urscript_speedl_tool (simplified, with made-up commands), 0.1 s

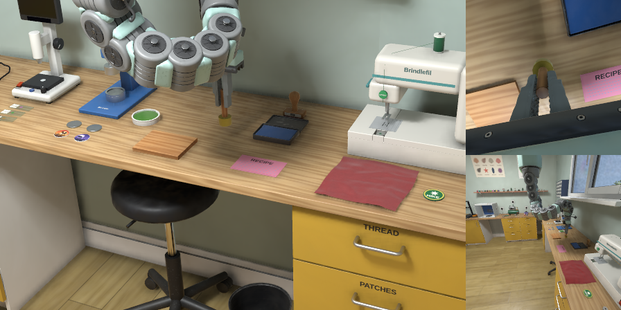R -69 875 1853, 1 100 0, 89 -1 -46, 15. Camera 996, -2 49 87, 100 5 0

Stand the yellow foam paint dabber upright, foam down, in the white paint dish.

speedl(in_tool([0.033, -0.234, -0.003, 0.00, 0.00, 0.00]), a=5)
rq_move(254)
